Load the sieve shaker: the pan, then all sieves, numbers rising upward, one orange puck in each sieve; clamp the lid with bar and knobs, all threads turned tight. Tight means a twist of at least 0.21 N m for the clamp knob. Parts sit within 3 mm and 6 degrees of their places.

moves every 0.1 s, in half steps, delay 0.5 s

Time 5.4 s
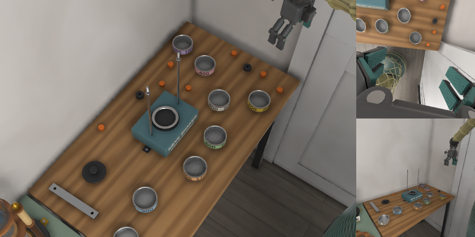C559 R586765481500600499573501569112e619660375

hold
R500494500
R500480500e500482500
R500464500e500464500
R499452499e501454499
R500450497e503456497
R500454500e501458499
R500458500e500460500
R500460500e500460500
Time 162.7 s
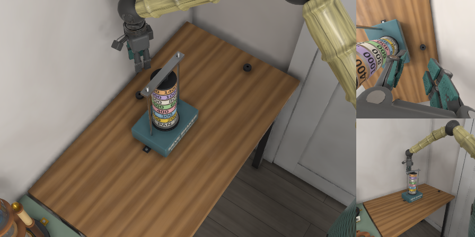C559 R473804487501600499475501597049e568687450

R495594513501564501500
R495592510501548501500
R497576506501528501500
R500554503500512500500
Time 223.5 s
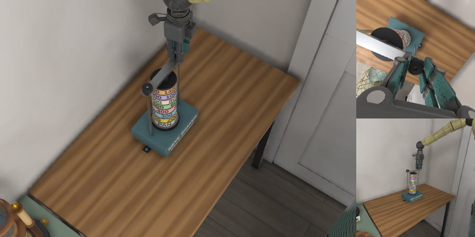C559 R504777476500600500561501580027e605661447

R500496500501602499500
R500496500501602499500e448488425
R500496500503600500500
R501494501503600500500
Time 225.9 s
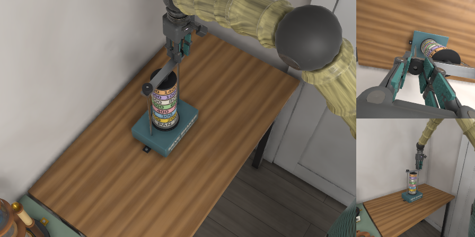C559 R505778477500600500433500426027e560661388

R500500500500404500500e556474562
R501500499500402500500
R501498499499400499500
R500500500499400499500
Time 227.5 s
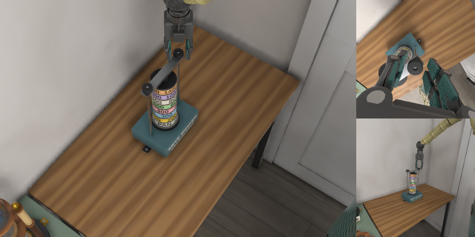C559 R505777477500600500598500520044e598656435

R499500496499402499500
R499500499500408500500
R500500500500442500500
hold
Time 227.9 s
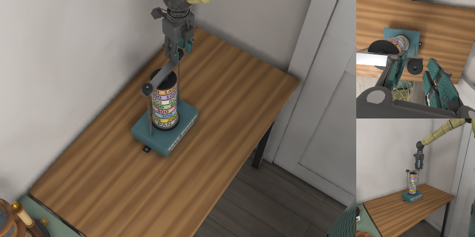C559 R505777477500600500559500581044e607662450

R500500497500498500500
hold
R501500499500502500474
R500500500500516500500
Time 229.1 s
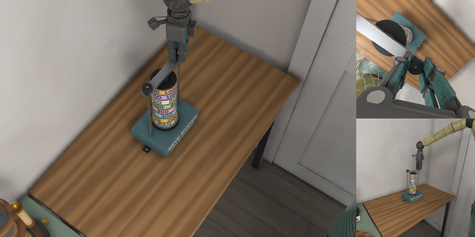C559 R504778476500600499542501591027e609665454

R501496501503600500500e451474425
R501496501503600500500
R501494501501600499500e450484426
R501494501501600499500
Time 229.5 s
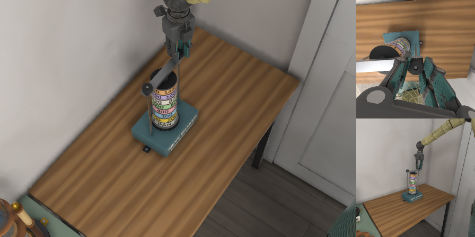C559 R504778476500600499588501547027e603660444

R501494501501598499500
R501494501503598497500e444498423
R501494501503600497500
R501494501501600499500
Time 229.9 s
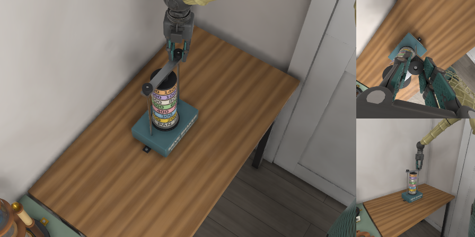C559 R504778476499600499597500475027e594654429

R501492501501600499500
R501492501501600499500e443516430
R501492501501598499500e445520433
R501492501501598499500e444524435
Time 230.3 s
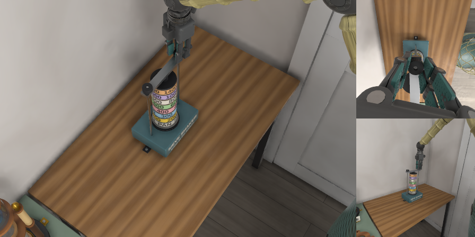C559 R504778476499600499546500411027e580653411

R501492501501592499500e448526439
R501492501501558499500
hold
R501492501501504499500
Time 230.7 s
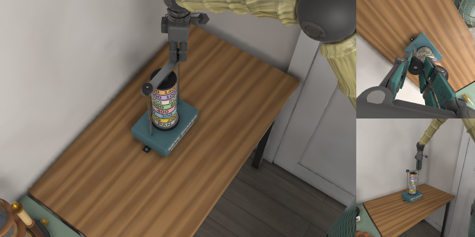C559 R504778477499600499474499403027e568656397

hold
hold
R501498499500500500500
hold
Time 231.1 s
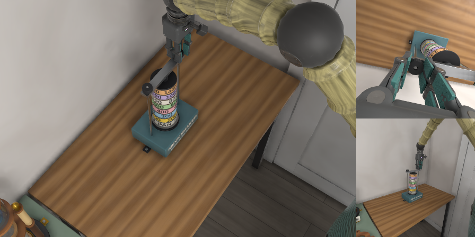C559 R505778477500600499435499424027e561660389

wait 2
R500496500501482499517
R501492501501462499500
R501492501501436499500
R503498500500414500500
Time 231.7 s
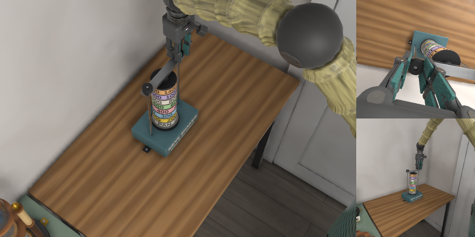C559 R505778477500600499434499424027e561660389

R501502499500404500500e556476562
R500500500500402500500
R500498500500400500500
R499498499500400500500
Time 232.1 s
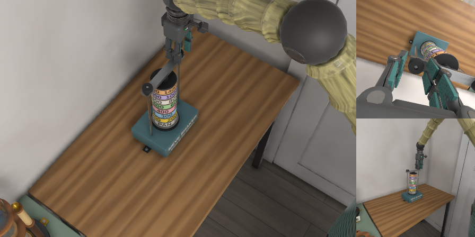C559 R505777477500600500457500410044e565658392

R500500497499402499500e555494572
R500500500499402499500
R501500501500402500500
R501500499500402500500e553506571
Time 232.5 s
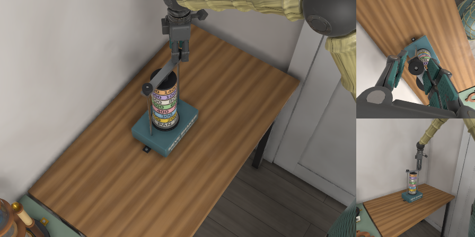C559 R505778477500600500530500404044e577654406

R500500497500400500500
R499500499499400499500
R500502500499402499500e547522573
R499500499500402500500
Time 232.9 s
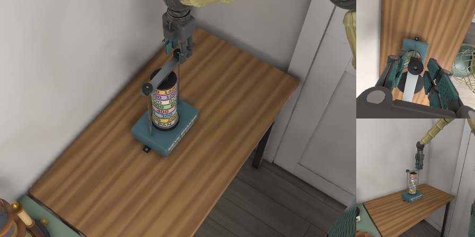C559 R505778477500600500587500450044e588653421

R500500500500402500500
R501500499500402500500e542534568
R500500497499400499500
R499500499499400499500
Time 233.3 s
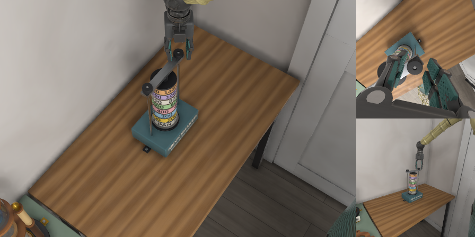C559 R504778477500600500597500522044e598656436

R499500499500402500500e534542562
R500500497500408500500
R501500499500442500500
hold
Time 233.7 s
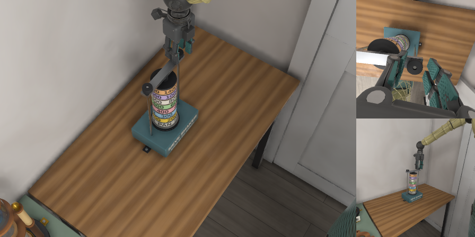C559 R505778477500600500556500583044e608663451

hold
hold
hold
hold
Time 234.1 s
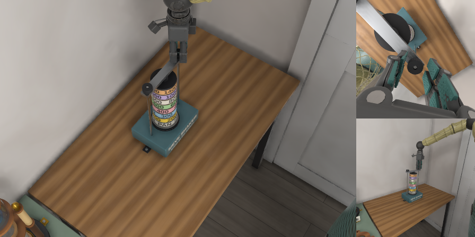C559 R505778477500600500497500600044e613670461

R499500499500516500474
R500498497500534500500
R500498497500562500500e484476468
R501498501500588500500
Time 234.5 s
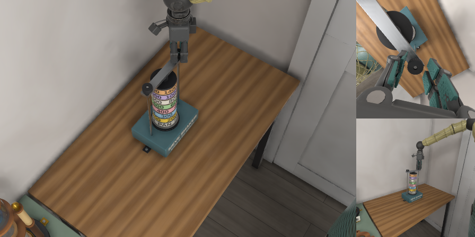C559 R504778477500600500497500600044e613671461

R501498501500598500500
R501496501501600499500e465462437
R501496501503602500500
R501496501503602500500
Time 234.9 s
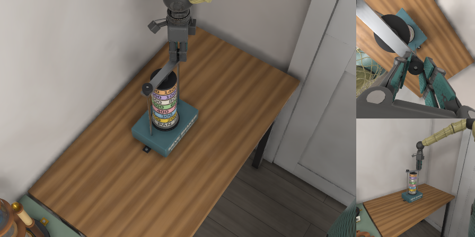C559 R504778476500600500522500597027e611668458

R501496501503600500500e455470429
R501496501501600499500
R501496501501600499500
R501494501503600500500
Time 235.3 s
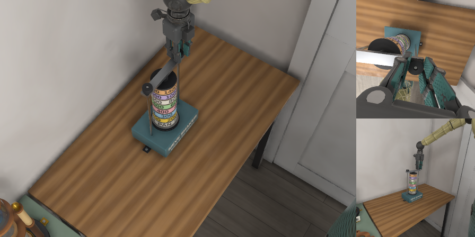C559 R504778476500600499583501556027e604660444

R501494501503600500500e447488424
R501494501501600499500
R503494503501600499500
R501494501503600497500e443502425
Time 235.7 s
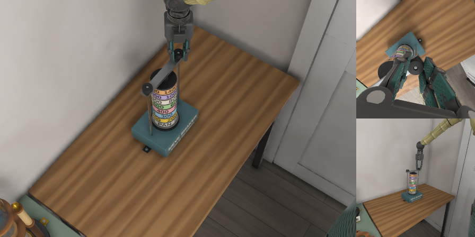C559 R504778476500600499600500494027e597656434

R501494501503598497500
R501494501501600499500
R501492501501600499500
R501492501501600499500
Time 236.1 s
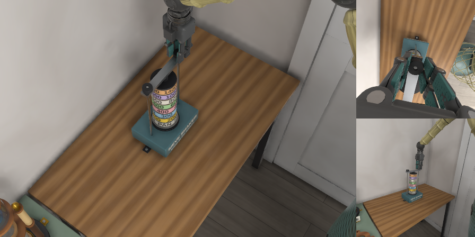C559 R504778476499600499561500421027e583653414

R501492501501600499500e444524435
R501492501501592499500e451524442
R501492501501558499500e467518462
hold
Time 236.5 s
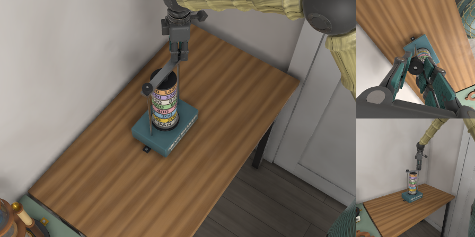C559 R504779476499600499491499400027e571656400

hold
hold
R501498499500500500500
hold
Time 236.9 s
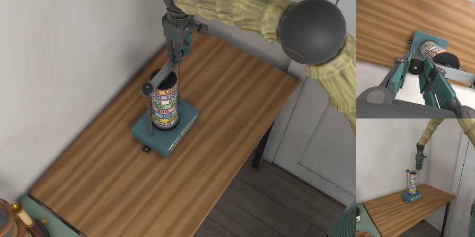C559 R505779477499600499437499423027e563659390

hold
hold
R501496499501482499517
R501492501501464499500
R501494501501436499500
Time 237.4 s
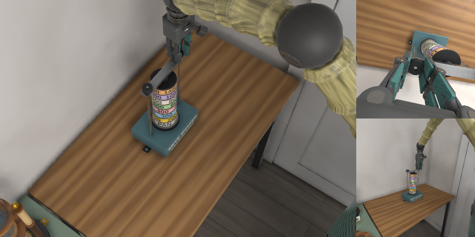C559 R505779477499600499433499426027e561660389

R500498500500414500500
R500500500500404500500e556476562
R501500499500402500500
R501500499500400500500
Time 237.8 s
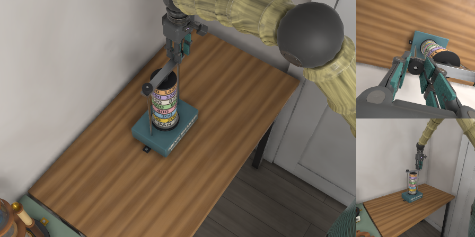C559 R505778477500600500444500417044e563659390

R499500499500400500500
R500500500499402499500e555492572
R500500500499402499500
R500498500500402500500
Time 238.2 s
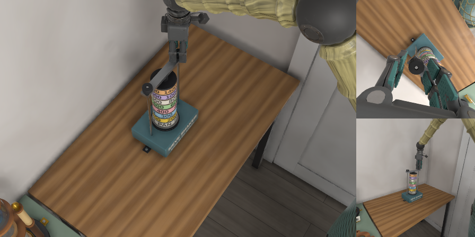C559 R505778477500600500509500400044e573655402

R501500499500402500500e553508571
R500500497500402500500
R500500500499402499500
R500500500499400499500e547522573
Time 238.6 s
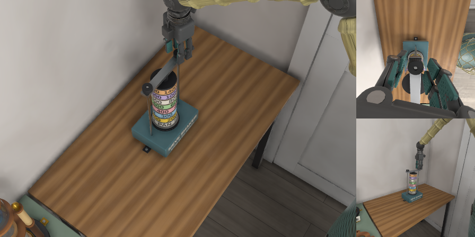C559 R504778477500600500575500433044e585653417

R499500499500400500500
R500500497500402500500e546528572
R500500497500402500500
R500500500500402500500
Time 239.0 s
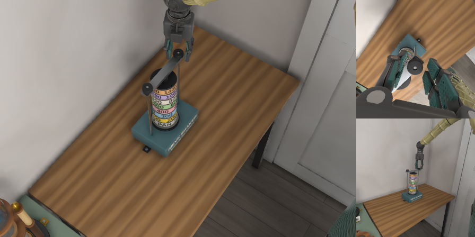C559 R505778477500600500600500502044e595655432

R500500500499402499500e535540563
R499500499499402499500
R499502499500408500500
R500500497500442500500e519528534
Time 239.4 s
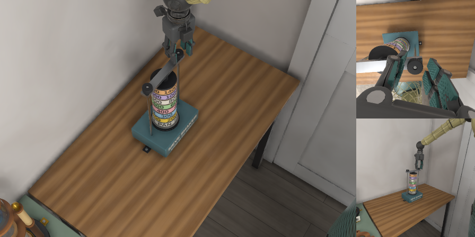C559 R504778476500600500572500569044e605661447

hold
R500498497500498500500
hold
R500500500500502500474
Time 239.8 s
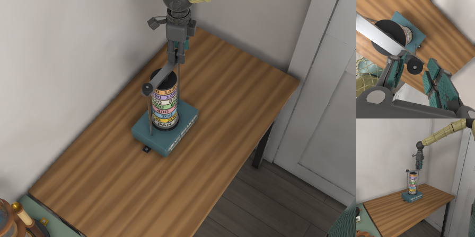C559 R504778477500600500508500600044e612669460

R500500500500516500500
R500500497500534500500
R500498497500562500500
R500498500500586500500e473464451
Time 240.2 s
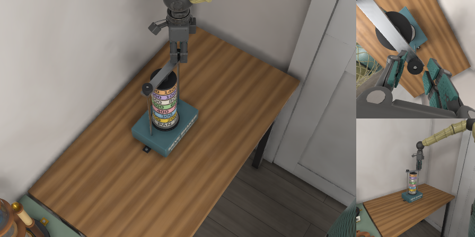C559 R504778476500600500499500600044e613671462

R500498500500598500500
R501498501503600500500e465462437
R501496501503600500500
R501496501501598499500
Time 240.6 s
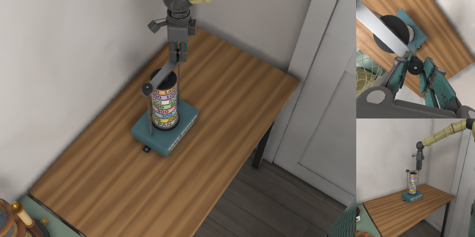C559 R504778476500600500525500597028e611667457

R501496501501598499500
R501496501501600499500e453474427
R501496501503600500500
R501496501503598500500
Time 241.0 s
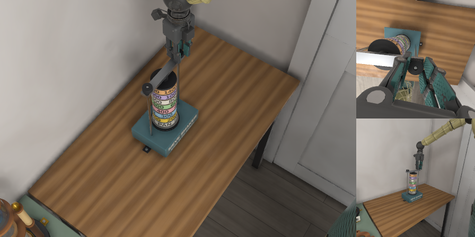C559 R504778476500600499583501555028e604660445

R501494501501598499500e448488428
R501494501501598499500
R501494501501598499500
R501494501501598499500e443502425
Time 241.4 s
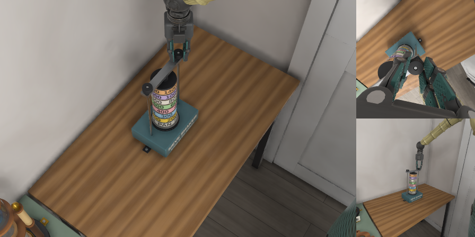C559 R504778476499600499599500484028e594655430

R501494501503598497500
R501494501503600497500e443512428
R501494501501600499500
R501492501501598499500
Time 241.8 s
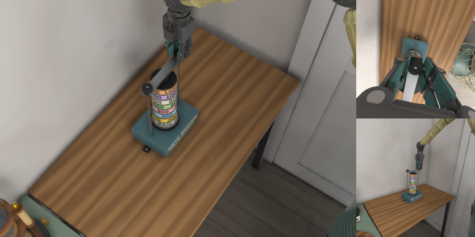C559 R504779476499600499562500422027e583653415

R501492501501598499500
R501492501501592499500
R501492501501556499500
R501492501501520499500
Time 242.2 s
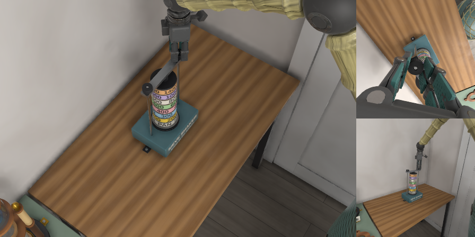C559 R504779476499600499493499400027e572655401

hold
hold
R501498499500500500500
hold
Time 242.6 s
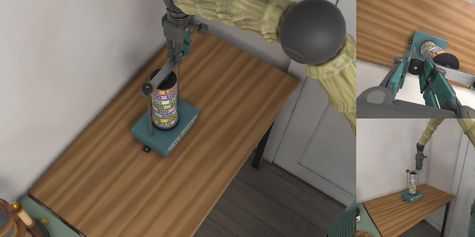C559 R505779477500600499437499422027e561660389

hold
hold
R500496500501482499516
R501494501501462499500
R501492501503436500500
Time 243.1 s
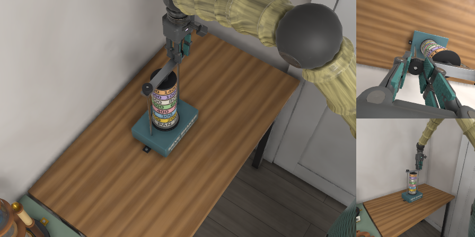C559 R505779477500600499435499424027e561661389

R503496500500414500500
R501500499499402499500e556476562
R500502500500400500500
R500500500500400500500
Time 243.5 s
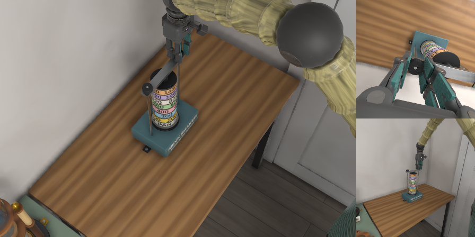C559 R505778477500600500446500416039e562660391

R500498497500400500500e556488568
R499498499500400500500
R500500500500402500500
R500502500499402499500e553502574
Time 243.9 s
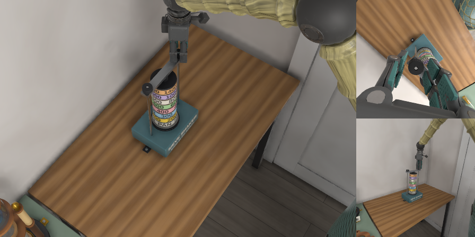C559 R505778477500600500512500401044e573655402

R500500497499400499500
R500500500500400500500
R500500500500402500500e552518572
R500500497500402500500
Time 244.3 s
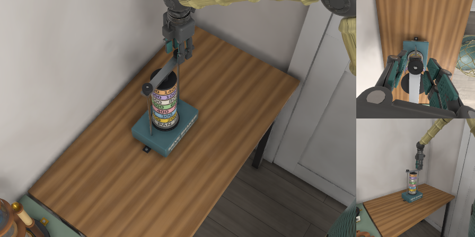C559 R505778477500600500577500436044e585653417

R500500500499400499500
R500500500499400499500e543530569
R499500499500402500500
R500500497500402500500e541536566
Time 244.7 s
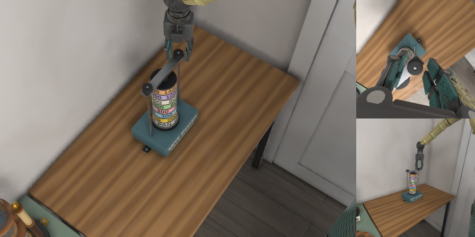C559 R504778477500600500600500506044e596655433

R500500497499400499500
R500500500499400499500
R500502500500408500500e530540555
R500500497500442500500
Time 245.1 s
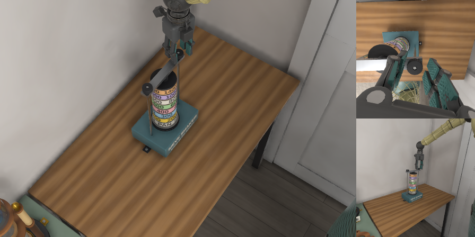C559 R504778477500600500569500572044e605661447

hold
R497498497500498500500
hold
R501500499500504500474
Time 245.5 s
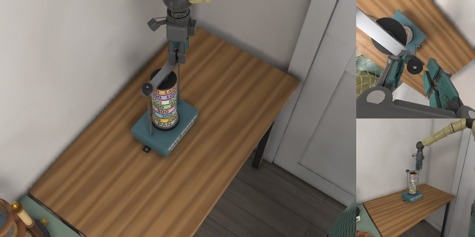C559 R504778477500600500503500600044e613670460

R503500500500516500500
R500498500500532500500
R500498500500552500500
R500498500501568501500e481472463
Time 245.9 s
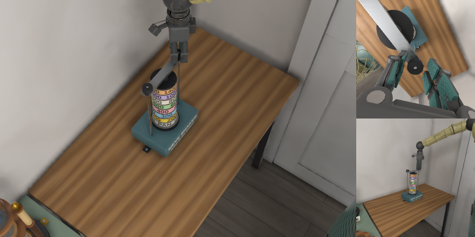C559 R504778476500600500494500600044e613671462

R499496501501576501500
R499496501500578500500
R499496501503578500500e470470448
R499496501503578500500
